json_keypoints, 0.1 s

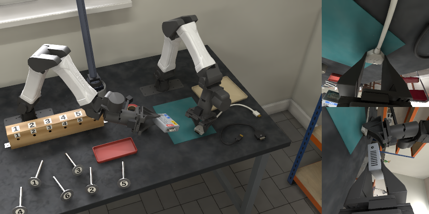R 349 156 109, 39 89 -22, -19 31 93, 25. L 380 344 23, 15 -32 -94, 90 44 -1, 39. Camera 1369 -279 1178, -68 30 -67, 38 93 3
{"right": {"points": [302.1, 48.5, 135.5, 353.6, 148.6, 88.3, 345.2, 162.5, 129.9]}, "left": {"points": [361.9, 382.6, 135.0, 406.2, 357.2, 22.4, 353.1, 331.2, 22.9]}}

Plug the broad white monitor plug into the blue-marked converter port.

{"right": {"points": [302.1, 48.4, 135.5, 352.7, 150.1, 93.0, 346.1, 161.0, 125.2]}, "left": {"points": [352.4, 376.4, 156.7, 398.1, 340.3, 48.9, 352.9, 321.4, 47.2]}}
